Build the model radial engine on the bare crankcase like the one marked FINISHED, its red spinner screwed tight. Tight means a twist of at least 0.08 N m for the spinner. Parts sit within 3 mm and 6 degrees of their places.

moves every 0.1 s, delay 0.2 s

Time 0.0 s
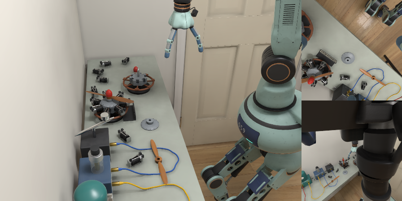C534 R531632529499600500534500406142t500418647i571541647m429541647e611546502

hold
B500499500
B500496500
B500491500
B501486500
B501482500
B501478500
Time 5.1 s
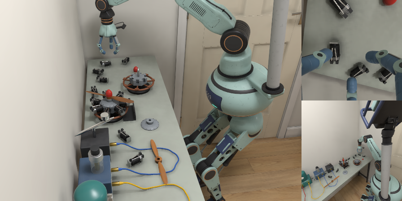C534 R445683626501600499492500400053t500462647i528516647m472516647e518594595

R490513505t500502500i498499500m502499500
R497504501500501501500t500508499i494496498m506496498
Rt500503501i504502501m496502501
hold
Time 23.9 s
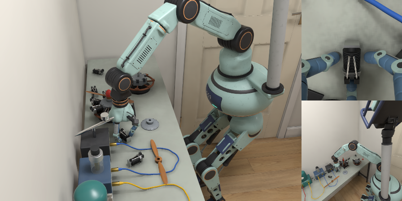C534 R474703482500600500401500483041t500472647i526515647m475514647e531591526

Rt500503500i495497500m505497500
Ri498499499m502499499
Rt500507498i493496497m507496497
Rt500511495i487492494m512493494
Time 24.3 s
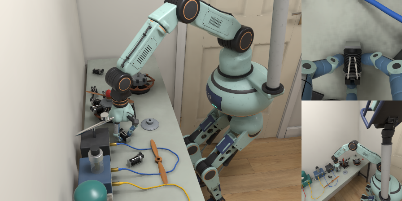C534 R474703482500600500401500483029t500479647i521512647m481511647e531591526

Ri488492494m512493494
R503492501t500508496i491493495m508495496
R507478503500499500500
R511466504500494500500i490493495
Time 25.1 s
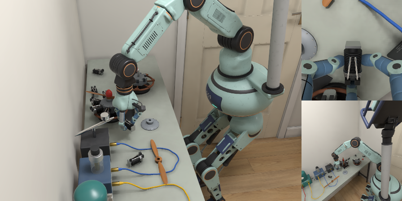C534 R480686485500600500407500462026t500480646i520512646m483510646e538578531

R510474541500458500500
R507485545501456499500
R504494547501456499500i486489493m512492494
R502500547501456500500
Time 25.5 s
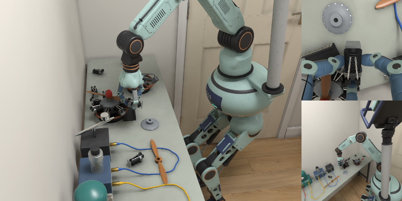C534 R485674501500600499445499416026t500481646i520512646m483510645e546566542

R501503546501456500500
R500505546501455499500
R500506547501456499500
R500506550500456500500
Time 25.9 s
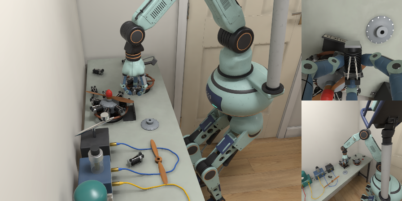C534 R485675521500600500508500400025t500480646i520511646m483510645e549561551

R501506552500457500500
R501508552500461500500
R500510550501466500500
R500513540501475501500
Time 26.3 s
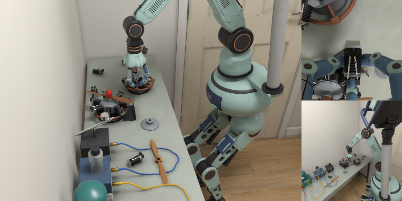C534 R486678544500600499565499424025t500480646i520511646m483509645e550559558

R500516525501485500500
R500514514501493500500t500513494i486489492m510493494
R500507505t500511495i489490494m508494496
Rt500509496i491491495m505496497
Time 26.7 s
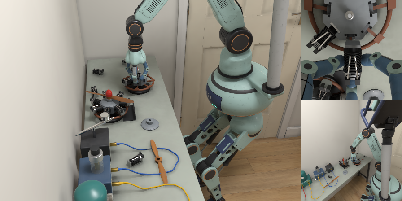C534 R486684556500600500582500443025t500480646i520511646m483509645e547560562

hold
hold
R499502500
R498504500
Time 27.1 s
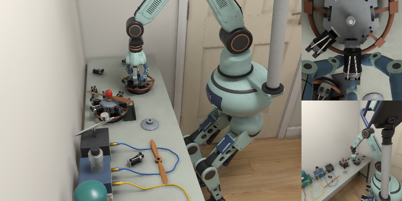C534 R486684556500600500582500443026t500480646i520511646m483510645e547560562

R498505500
R499504500
R500504500
R500504500
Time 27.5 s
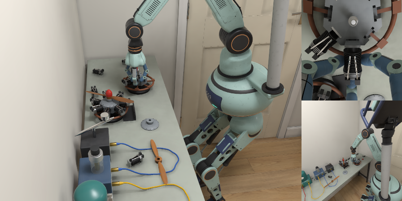C534 R485686556500600500582500443026t500480646i520511646m483510645e546561562

R500503500
hold
hold
hold
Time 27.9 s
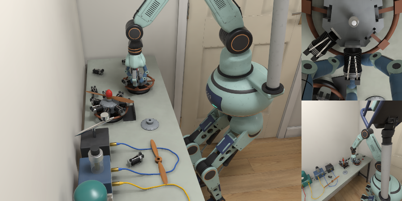C534 R485687556500600500582500443026t500480646i520511646m483510645e545562562

R500506500
R500512500m505496498
R500513500
R500510500
R500506500
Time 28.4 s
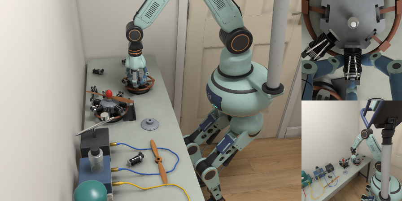C534 R485691556500600500582500443026t500480646i520511646m483510645e543563561

hold
R500500500
hold
Rt500508497i493493497m503497499
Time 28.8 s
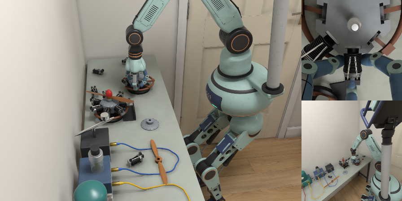C534 R485693556500600500582500443026t500480646i520511646m483510645e542564561

Rt500503499i498498499m501499500
Rt500499500i501501500m499500500
Rt500497500i503501500m497501500
Rt500495500i504502500m496502500
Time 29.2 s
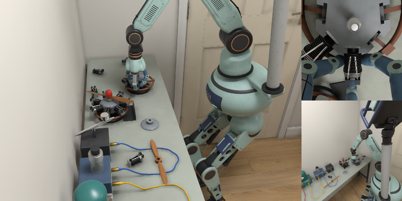C534 R485693556500600500582500443028t500479646i521512646m482510646e542564561

Rt500492500i505502500m495503500
Rt500494500i503502500m496503500
Rt500497500i500501500
Ri499500500
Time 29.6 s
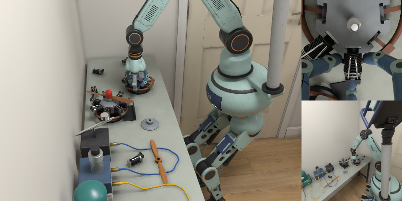C534 R485693556500600500582500443040t500472646i526515646m477513646e542564561

hold
R500497499
R500483498
R500467498
R500455502500501500500
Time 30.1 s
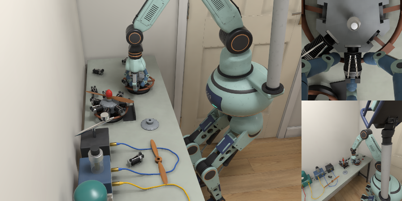C534 R485690556500600500582500443041t500471646i525515646m476514646e544563561

R498453509500503500500
R493464526500503499500
R489482543500503499500
R486497555500504500500
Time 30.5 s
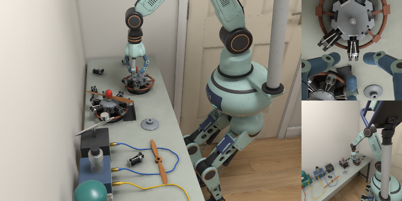C534 R484672561500600500581501441041t500471646i525515646m476514646e553556564

R485507561500505500500
R485514562500505500500
R485517561501505500500
R486517560501506500500
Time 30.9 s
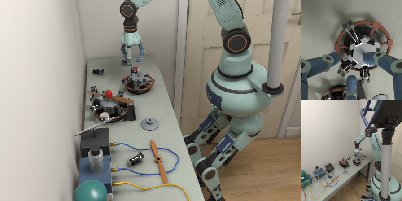C534 R478673586500600499576499435041t500471646i525515646m476514646e547560572

R486518560501506500500
R486518561501505500500
R485519561501504500500
R485520558501504501500
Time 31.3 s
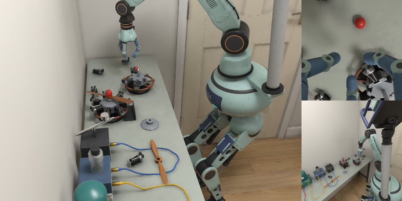C534 R472680612501600499571499429041t500471646i525515646m476514646e537568584

R487521553501503501500
R490523540501502501500
R494522525
R497514511
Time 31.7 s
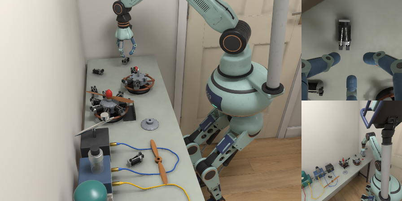C534 R467689635500600499568499426041t500471646i525515646m476514646e529579597

R499505503
hold
R500500500
R500502500500501500500t500498500i502501500m498502500
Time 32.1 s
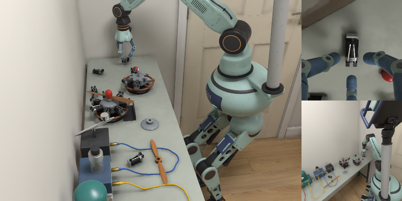C534 R466693638500600500567500426041t500471646i525515646m476514646e528582599

R500509500500502500500
R499516500500502500500t500499500
R499519500
R500519500
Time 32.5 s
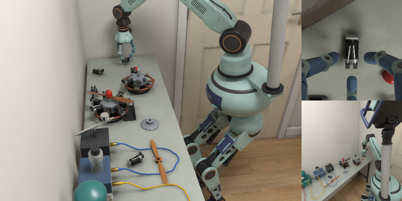C534 R466696638500600500566500425045t500469646i526516646m474515646e527584600

R500515500
R500511500
R500506500
hold
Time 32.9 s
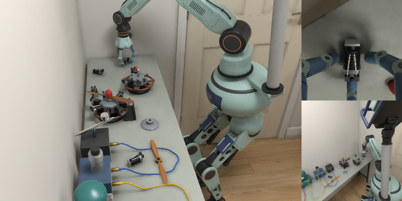C534 R466703638500600500566500425045t500470646i527516646m474516646e524587601

hold
hold
Rt500510500i491494500m509494500
Rt500503499i496497499m503498499
Rt500503500i497498500m502498500
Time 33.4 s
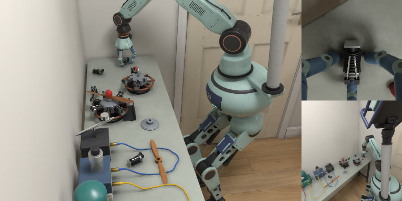C534 R466704638500600500566500425041t500472647i525515647m475515646e524587601

Rt500504500i496498500m503498500
Rt500504501i497498501m502499501
Rt500504500i496498500m503498500
Rt500502499i497498499
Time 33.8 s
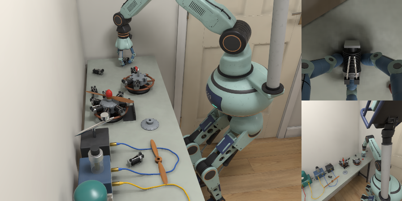C534 R466703638500600500566500425030t500477647i520512647m480512646e524587601

Rt500507497i491495496m507496497
Rt500511495i486491493m513493494
Rt500513494i484489491m514492492
R500491498500501500500t500508496i490492494m508496496
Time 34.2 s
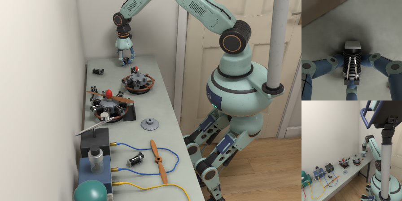C534 R466703638500600500566500425026t500479646i518512646m482510645e524587601

R500476496500502500500t500508497i490492495
R501467487500507500500m507496497
R502467474500517500500
R503472461500528499500
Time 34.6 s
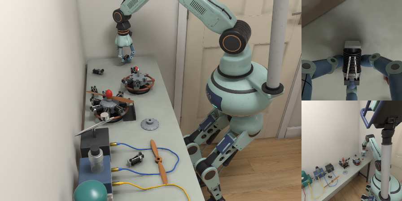C534 R466695635499600500562500421026t500479646i518511646m483510645e527582598

R504477453500537499500t500510496i489491494m509495496
R504483449500543499500t500511495i487490493m510495495
R504487448500546500500t500512495i486489492m512494494
R505489447500547500500
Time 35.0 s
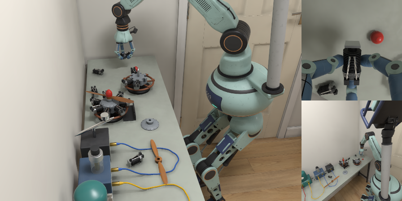C534 R468685616500600501515501401025t500479646i518511646m483510645e533572586

R505491447499547500500
R504493447499544500500m511494495
R503496449499537499500
R503502457499527499500
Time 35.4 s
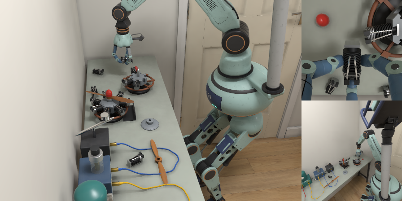C534 R470681593499600501449500414025t500479646i518511646m484510645e538566576

R502511471499517500500
R501513484499508500500
R500507494t500510495i488490493m508495496
R500502499500501500500t500508497i491491495m505496498
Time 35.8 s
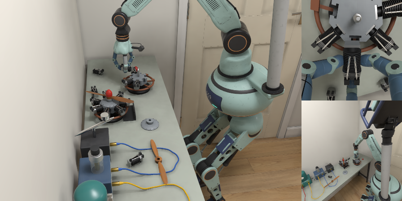C534 R470684579500600500427500432025t500479646i518511646m484510645e538567570

hold
hold
hold
R501502501499499500500
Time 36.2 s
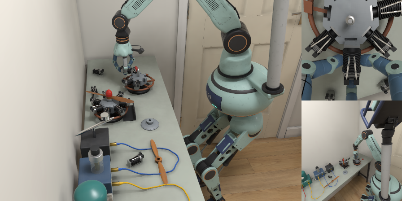C534 R470684579500600500426500433026t500478646i519511646m483509645e537567570

R501504501500498500500
R500505501500498500500
R500504500
R500504500
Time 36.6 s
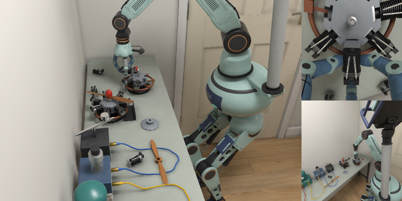C534 R471686579500600500428500431026t500478646i519511646m483509645e537567570

R500504500
R500503500
hold
hold
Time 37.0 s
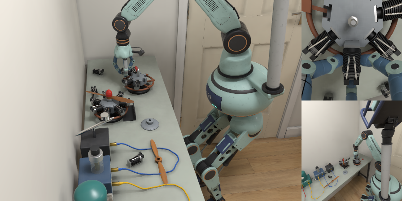C534 R471687579500600500428500431026t500478646i519511646m483509645e536568571

Rt500509496i491490495m506497498
R500501500
R500506500
R500511500
R500512500
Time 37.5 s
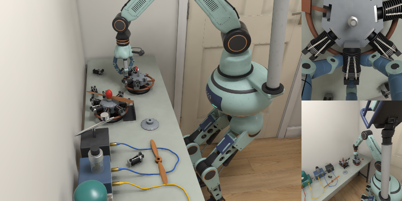C534 R471688579500600500428500431026t500478646i519511646m483510645e535568571

R500510500
R501506500
hold
hold
